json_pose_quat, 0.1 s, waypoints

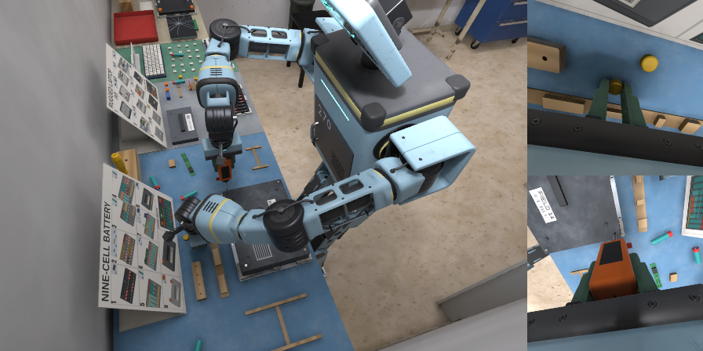R 424 -44 224, 0 -2 -100, 100 -1 0, 42. L 554 94 16, 0 -1 -100, -1 -100 1, 18. Base. Camera 514 550 988, -21 -55 -81, -95 30 5
{"right": {"position": [0.424, -0.044, 0.224], "rotation": [0.007, 0.712, 0.702, -0.010], "gripper": 0.042}, "left": {"position": [0.554, 0.094, 0.016], "rotation": [0.005, 1.000, -0.003, -0.001], "gripper": 0.018}, "base": [0.000, 0.000, 0.000]}

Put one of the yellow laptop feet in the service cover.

{"right": {"position": [0.424, -0.045, 0.215], "rotation": [0.006, 0.712, 0.702, -0.011], "gripper": 0.030}, "left": {"position": [0.555, 0.096, 0.048], "rotation": [0.005, 1.000, -0.006, 0.000], "gripper": 0.000}, "base": [0.000, 0.000, -0.001]}
